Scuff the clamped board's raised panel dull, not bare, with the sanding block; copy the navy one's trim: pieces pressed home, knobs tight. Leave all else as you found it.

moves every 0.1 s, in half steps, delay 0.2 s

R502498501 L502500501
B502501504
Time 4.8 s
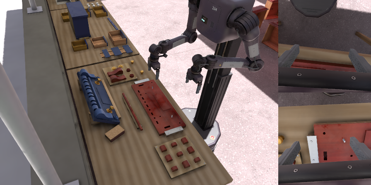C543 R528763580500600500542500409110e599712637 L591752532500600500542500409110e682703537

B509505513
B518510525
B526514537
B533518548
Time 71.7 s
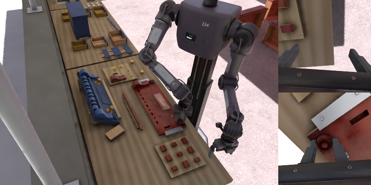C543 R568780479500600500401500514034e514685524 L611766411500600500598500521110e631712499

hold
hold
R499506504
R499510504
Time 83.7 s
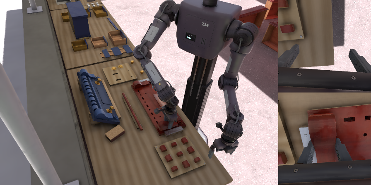C543 R547779470500600500462500592043e507682527 L611766411500600500598500521110e631712499

R501504503
hold
hold
R501506503
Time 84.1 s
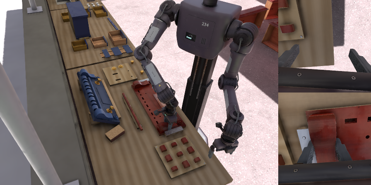C543 R547781470500600500462500593043e507683527 L611766411500600500598500521110e631712499

R501510503
R501514503
R501516503
hold
hold
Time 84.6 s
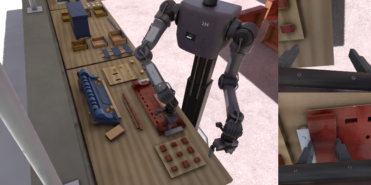C543 R547781470500600500462500592043e508683527 L611766411500600500598500521110e631711499

R501508503
R501502503
R501498503
R501494503
hold
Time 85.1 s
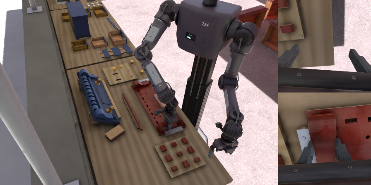C543 R547781470500600500462500592043e507683527 L611767411500600500598500521110e631712499

hold
R501494503500500500511
hold
hold
hold
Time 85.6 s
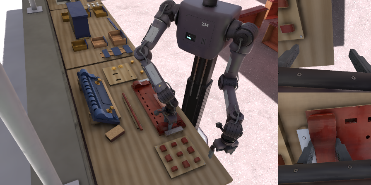C543 R547781470500600500462500592043e507683527 L611766411500600500598500521110e631712499

hold
hold
R498490503
R498472503
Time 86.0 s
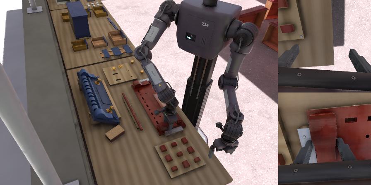C543 R547780470500600500462500592054e507683527 L611766411500600500598500521110e631712499

R497450508
R493430514e471474500
R479436539e453470517
R461462577e437482552
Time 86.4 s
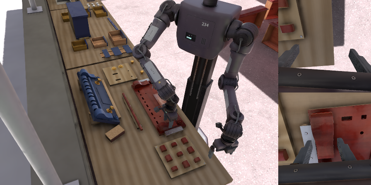C543 R546770472500600500462500592054e502679528 L611766411500600500598500521110e631712499

R446488606e431492582
R441502617
R441506617
R442506615
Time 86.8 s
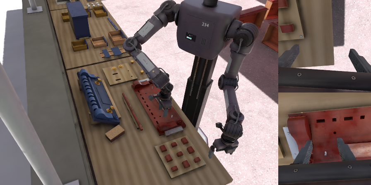C543 R535765492500600500462500592054e487676545 L611766411500600500598500521110e631712499

R443506614
R444506616
R442506615
R442506615
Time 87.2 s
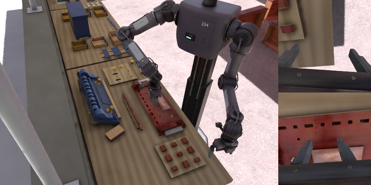C543 R522766517500600500462500592054e478670571 L611766411500600500598500521110e631712499

R442506615
R442506615
R441506614
R441504614
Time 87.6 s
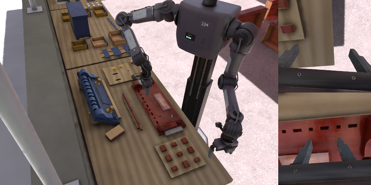C543 R509768543500600500462500592054e477657598 L611766411500600500598500521110e631712499

R443504614
R443506614
R443506614
R443504614
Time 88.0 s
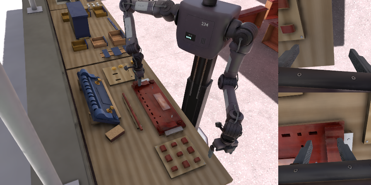C543 R496769568500600500462500592054e484642616 L611766411500600500598500521110e631712499

R442504613
R443504614e524472526
R445504615e518478517
R443504611e511486509
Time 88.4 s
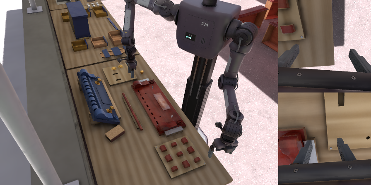C543 R482771594500600500462500592054e490632623 L610766411500600500598500521110e631712499

R443504614
R445504612
R449508605502502501500
R457514589
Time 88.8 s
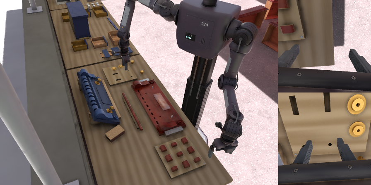C543 R469772619500600500462500592054e491630624 L610766411500600500598500521110e631712499

R472520560
R487526527
R498522506
R503510499
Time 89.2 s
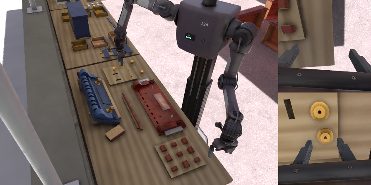C543 R462777633500600500463500593054e488636621 L610766411500600500598500521110e631712499

hold
hold
hold
hold
R503498499
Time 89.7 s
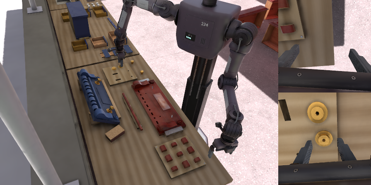C543 R462778633500600500463500593054e487637621 L611766411500600500598500521110e631712499

R504498498
hold
hold
hold
R503504499500500500485
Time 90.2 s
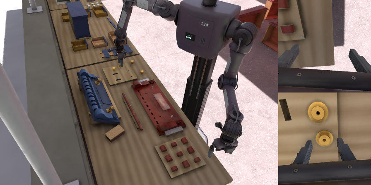C543 R462778633500600500463500593054e487637621 L610766411500600500598500521110e631712499

R503512499
R503516499
R501516498
R502512501
R503508502
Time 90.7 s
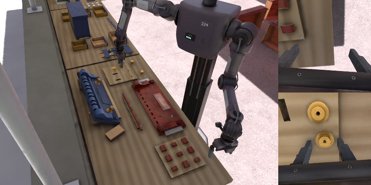C543 R462781633500600500463500593046e486640619 L610766411500600500598500521110e631712499

R503502502
hold
hold
R503498499500500500461
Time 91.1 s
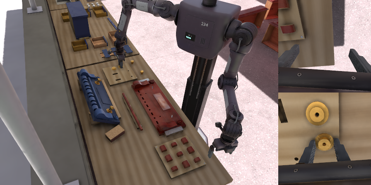C543 R462783633500600500463500593039e486642619 L611766411500600500598500521110e631712499

hold
hold
hold
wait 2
R503490499
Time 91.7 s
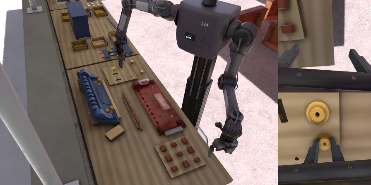C543 R462783633500600500463500593024e486642619 L610766411500600500598500521110e631712499

R503474499
R515460488
R538458465
R560468439
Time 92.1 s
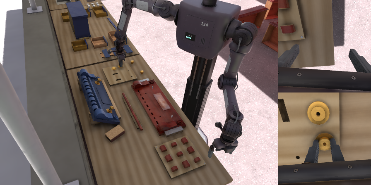C543 R462780632500600501463500593024e488637621 L610766411500600500598500521110e631712499

R579484418
R588494407
R590496404e504502505
R590496404
